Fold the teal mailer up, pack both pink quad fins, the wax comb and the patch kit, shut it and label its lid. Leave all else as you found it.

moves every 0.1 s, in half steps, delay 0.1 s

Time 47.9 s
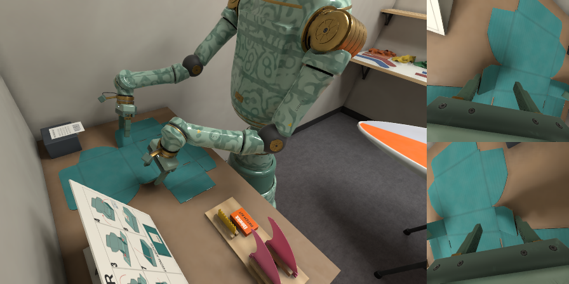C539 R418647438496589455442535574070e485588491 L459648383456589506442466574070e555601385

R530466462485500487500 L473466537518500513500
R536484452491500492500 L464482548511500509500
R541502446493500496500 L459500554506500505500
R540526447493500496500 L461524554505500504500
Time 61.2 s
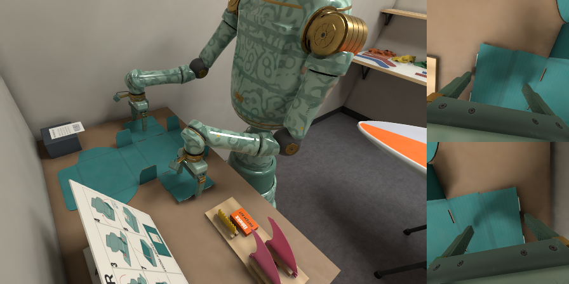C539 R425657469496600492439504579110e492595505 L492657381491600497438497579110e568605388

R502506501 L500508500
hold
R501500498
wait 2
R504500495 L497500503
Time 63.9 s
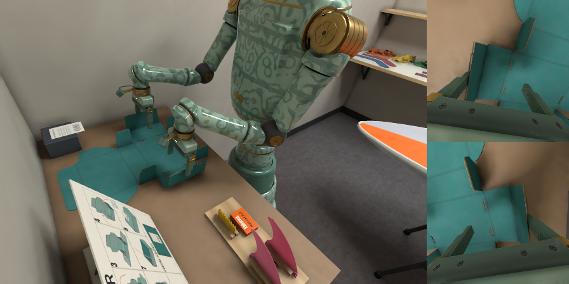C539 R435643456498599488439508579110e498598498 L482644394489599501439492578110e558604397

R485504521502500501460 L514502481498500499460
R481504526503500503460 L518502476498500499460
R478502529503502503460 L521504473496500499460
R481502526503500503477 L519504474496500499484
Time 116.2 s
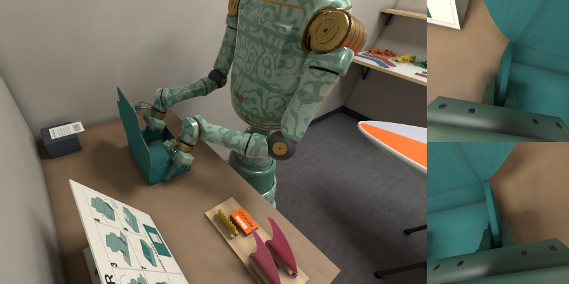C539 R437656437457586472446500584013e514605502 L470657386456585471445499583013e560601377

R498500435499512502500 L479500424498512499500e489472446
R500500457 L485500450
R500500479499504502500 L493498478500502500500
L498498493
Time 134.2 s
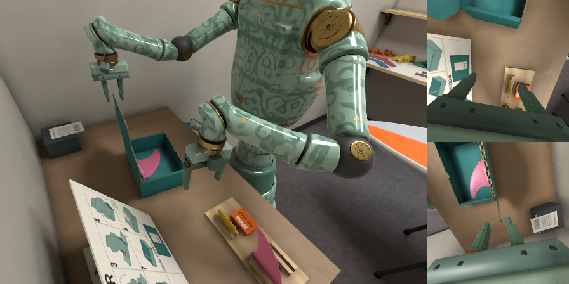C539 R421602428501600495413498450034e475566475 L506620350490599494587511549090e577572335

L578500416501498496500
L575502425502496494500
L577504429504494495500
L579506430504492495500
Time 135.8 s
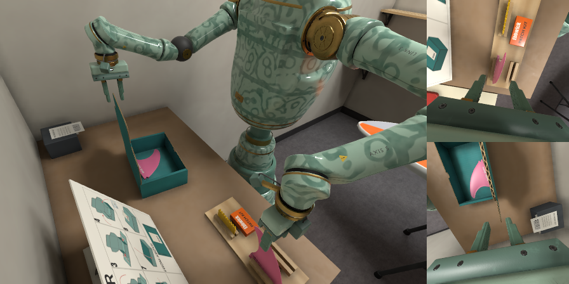C539 R421602428501600495413498450034e475566475 L548623314499600499582501557042e608531327

hold
hold
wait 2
L498532499
L497560497
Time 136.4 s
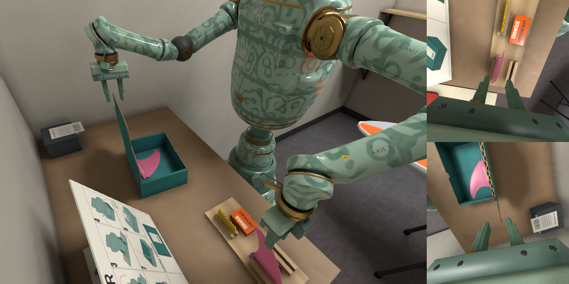C539 R421602428501600495413498450034e475566475 L548623314499600499583501556034e608530327

L498562499500502500500
L498552499
L500540500
L499528502
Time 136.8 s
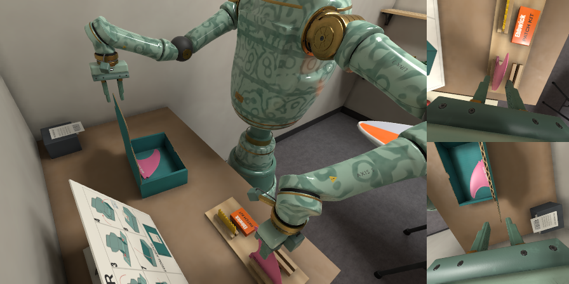C539 R421602428501600495413498450034e475566475 L548636314499600499583501555034e608543328

L500516500
hold
hold
hold
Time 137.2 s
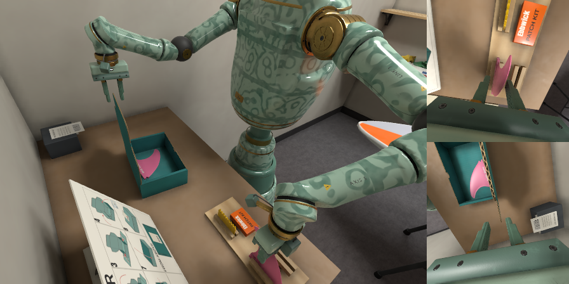C539 R421602428501600495413498450034e475566475 L548640314499600499583501556034e607547329

L502498501500500500472
hold
hold
hold
hold
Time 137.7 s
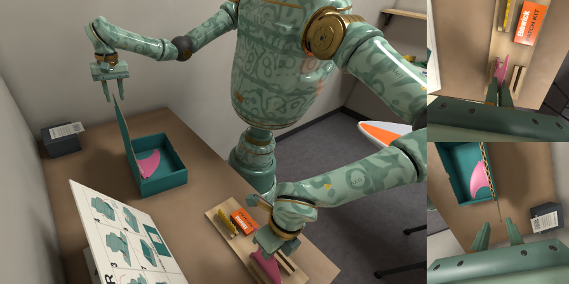C539 R421602428501600495413498450034e475566475 L548640314499600499583501556005e607547329

L502500501500500500497
hold
hold
L505482504501498498507
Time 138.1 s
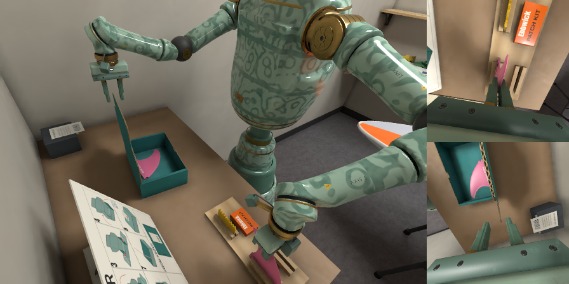C539 R421602428501600495413498450034e475566475 L547640313498600499583502556004e607547329

L505462507501494498500
L496450510500498500500
L481444516499506502500
L457440526496514505500
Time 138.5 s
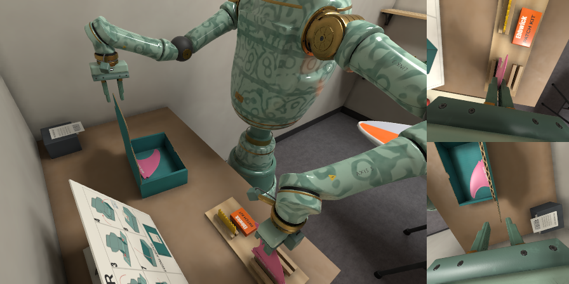C539 R421602428501600495413498450034e475566475 L547633315498600498582502557004e608540328

L439446537495516509500
L432462545495510509500
L430476550495504509500
L426484555495500512500
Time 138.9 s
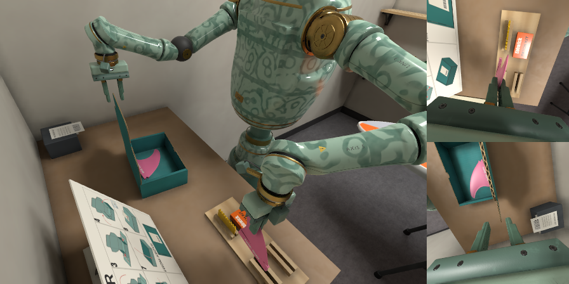C539 R421602428501600495413498450034e475566475 L535623322493600495587508549004e606542328

L421486558495500512500
L418488561494500510500
L415488564494500510500
L414490569495500512500
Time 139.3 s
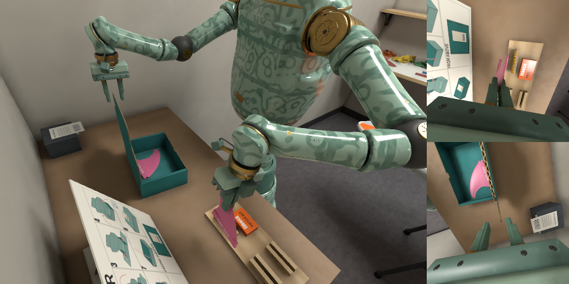C539 R421602428501600495413498450034e475566475 L518620334486599491586517549004e597559330

L414490571495500512500
L419492573495500512500e422558535
L425494575495500512500e422554541
L430494577494500510500
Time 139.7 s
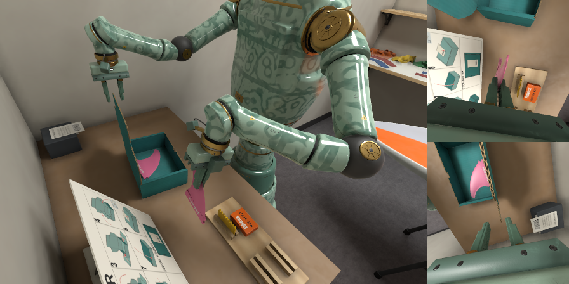C539 R421602428501600495413498450034e475566475 L497618352477596487584526548004e575576338

L435494578492500512500
L443498578494500513500
L452500577495500512500
L455500577495500512500
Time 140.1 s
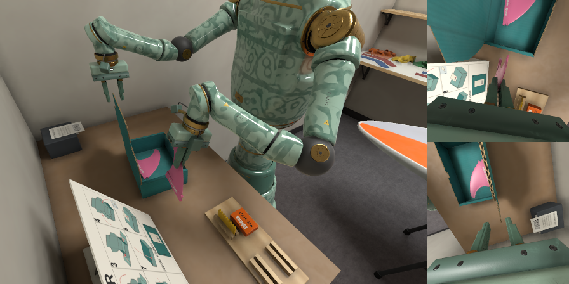C539 R421602428501600495413498450034e475566475 L484618366470594482582535546004e563581345

L456502576495500512500
L457504577495500512500
L457506577494500513500
L457508574494502513500
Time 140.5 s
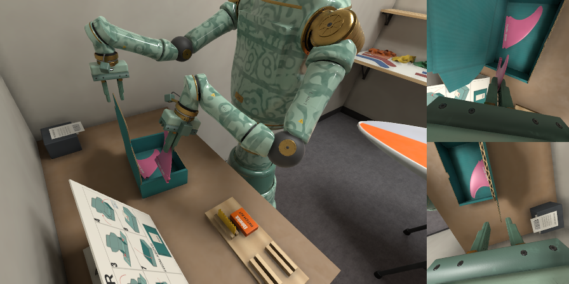C539 R421602428501600495413498450034e475566475 L473619383463590478578543545004e552586356

L459510575494502510500
L460514574494500510500
L460514574494500513500
L461514572494500513500
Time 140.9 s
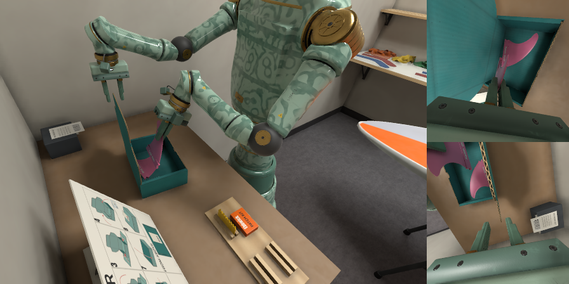C539 R421602428501600495413498450034e475566475 L463622399455585473574552542004e542589370

L465516568495500512500
L480510541498502509500
L494504513
hold
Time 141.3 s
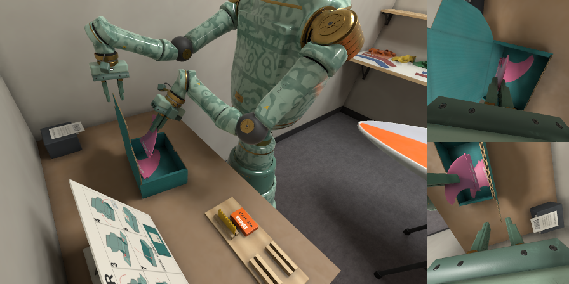C539 R421602428501600495413498450034e475566475 L456625412448580470570560539004e536589380

hold
hold
hold
L487534491497500503500
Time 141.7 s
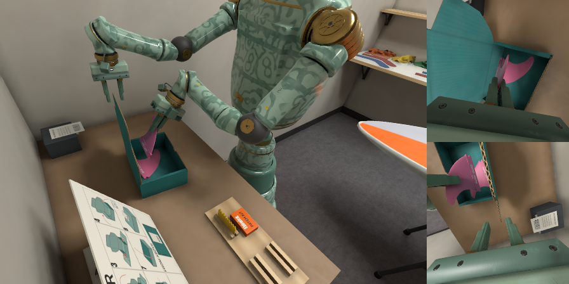C539 R421602428501600495413498450034e475566475 L456625412448580470570560539004e536589380

L470568482495500506500
L469568484496500507500
L478554489
L490540494
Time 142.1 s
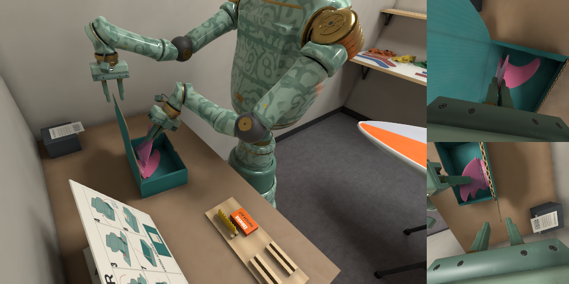C539 R421602428501600495413498450034e475566475 L450638409445577468567563538004e534588381

L495528496499502502500
L497514497
L500502500500500500500
L502498501
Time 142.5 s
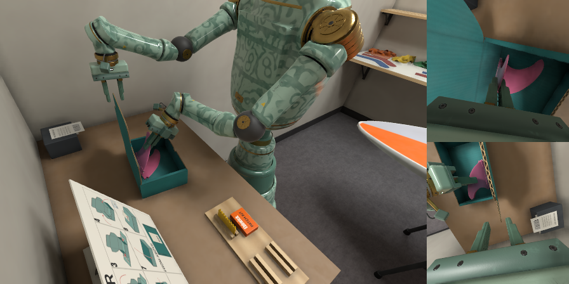C539 R421602428501600495413498450034e475566475 L449643408445577468567564537004e534588381

hold
hold
hold
L503510503506500487540
L507520504515500473540
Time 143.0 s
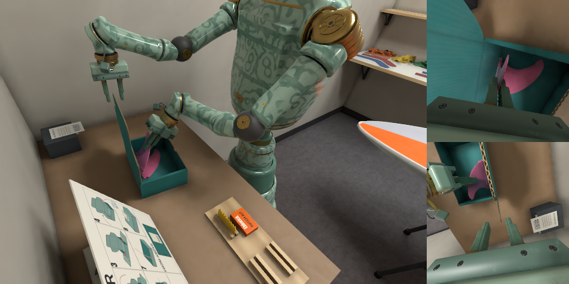C539 R421602428501600495413498450034e475566475 L449643408445577468567564538004e534588381

L509522505517500468540
L510522504517500468540
L509522505517500468540
L509520505516500469516e476478516
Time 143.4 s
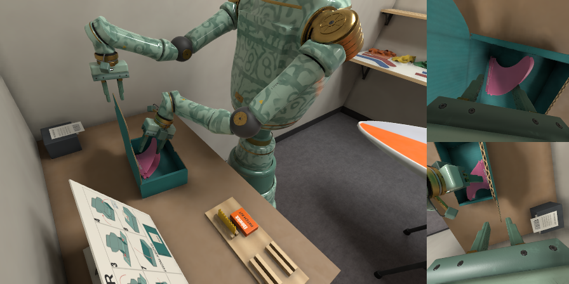C539 R421602428501600495413498450034e475566475 L451648409463591479579542545074e531586384

L506510502510500482500
L503502500
hold
hold
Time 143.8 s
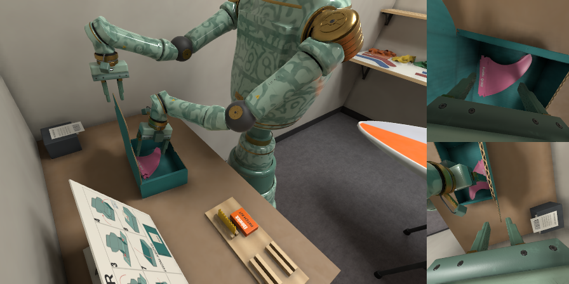C539 R421602428501600495413498450034e475566475 L452651410477596487584527548090e528583386

L510464498504500490500
L519432493510500479500
L527436484509500484500
L535458472505500491500
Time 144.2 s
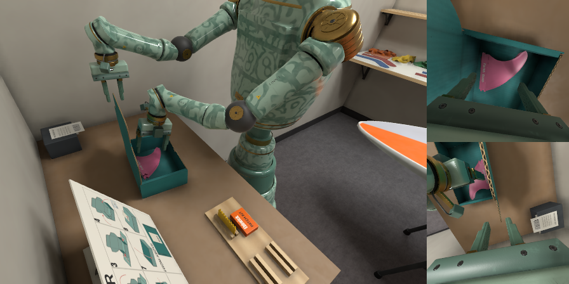C539 R421602428501600495413498450034e475566475 L454643409484598490585519549090e527582383

L550472448502500494500
L563480427501500496500
L577484408
L585486396503500497500
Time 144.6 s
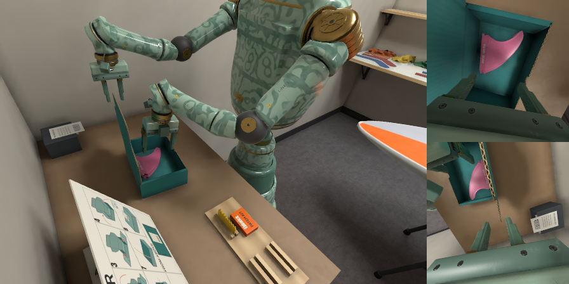C539 R421602428501600495413498450034e475566475 L464636399488599493586514549090e535584371

L591488386
L596490380500500497500
L597494385
L597496391501500496500
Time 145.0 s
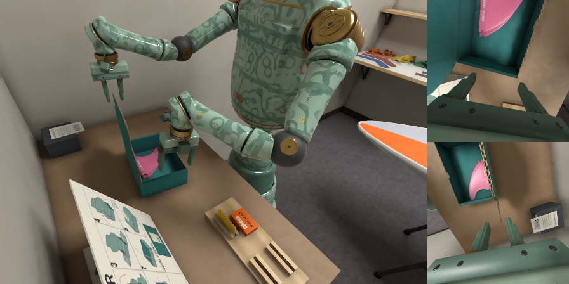C539 R421602428501600495413498450034e475566475 L484633375489599494586512549090e556583351

L591498407
L585504420502498494500
L582516433504492493500
L582530442504488493500
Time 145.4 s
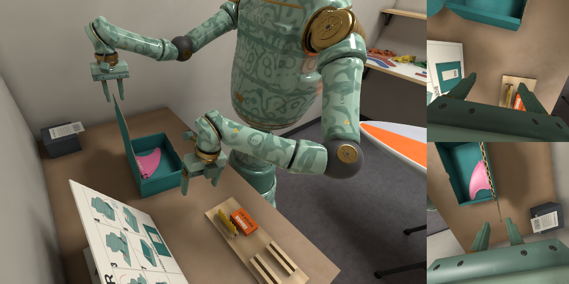C539 R421602428501600495413498450034e475566475 L504633355492600495587509549090e578575338

L580540453505484491500
L575542462505484491500
L548528478502490494500
L522512490500494497500
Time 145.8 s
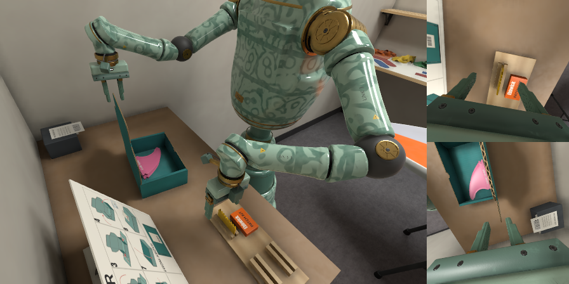C539 R421602428501600495413498450034e475566475 L522640344498600499581503558090e592569334

hold
L502500501
hold
hold
L497526500501498498460
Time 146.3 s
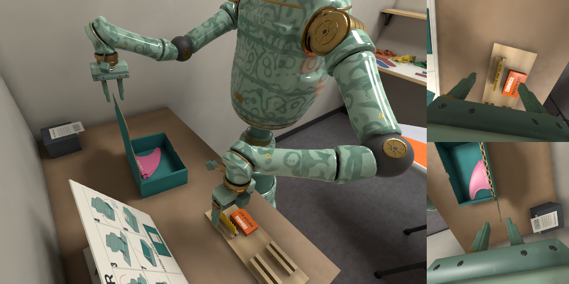C539 R421602428501600495413498450034e475566475 L525642343499600499580502561090e594568334

L496552499501498498460
L496550499500500500460
L498532499499500502470
L502516501
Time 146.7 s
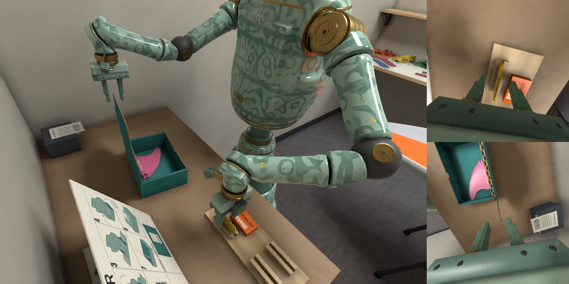C539 R421602428501600495413498450034e475566475 L524651342500600499579501561049e592573336

hold
hold
hold
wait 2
L500498500500500500478
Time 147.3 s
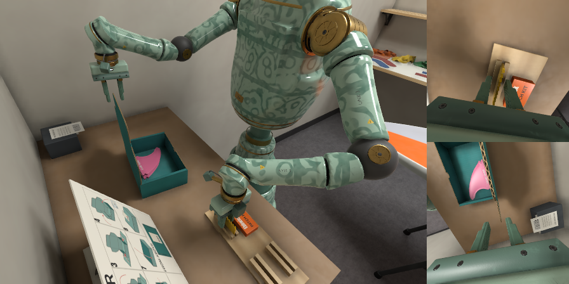C539 R421602428501600495413498450034e475566475 L524653342499600499579501561028e592574337

hold
hold
hold
hold
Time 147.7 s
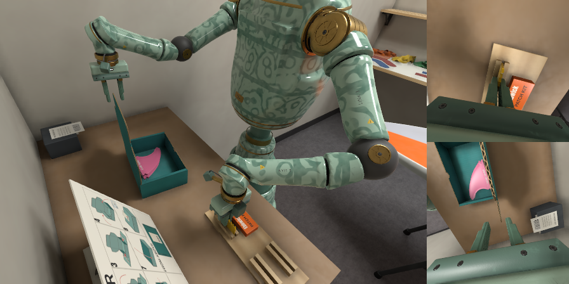C539 R421602428501600495413498450034e475566475 L524653343500600499579501561005e592574337

hold
L498480499
L497460500500502500500
L488446508499508502506
L474440517499512504500
